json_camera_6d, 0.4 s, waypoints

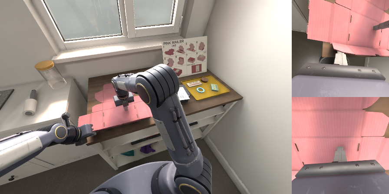R -130 77 723, -1 68 73, 93 -27 26, 0. L -274 191 576, 17 29 94, 90 -44 -3, 0. Base. Head -18 47. Camera 1356, 0 -68 -73
{"right": {"position": [-0.130, 0.077, 0.723], "rotation": [-0.370, -0.683, 0.629, 0.929, -0.268, 0.256], "gripper": 0.000}, "left": {"position": [-0.274, 0.191, 0.576], "rotation": [-0.403, -0.851, 0.336, 0.899, -0.438, -0.032], "gripper": 0.000}, "base": [0.000, 0.000, 0.000], "head": [-0.314, 0.819]}

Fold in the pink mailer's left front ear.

{"right": {"position": [-0.129, 0.084, 0.729], "rotation": [-0.373, -0.677, 0.635, 0.928, -0.270, 0.258], "gripper": 0.000}, "left": {"position": [-0.270, 0.144, 0.614], "rotation": [-0.383, -0.802, 0.458, 0.883, -0.463, -0.072], "gripper": 0.000}, "base": [0.000, 0.000, 0.000], "head": [-0.311, 0.819]}
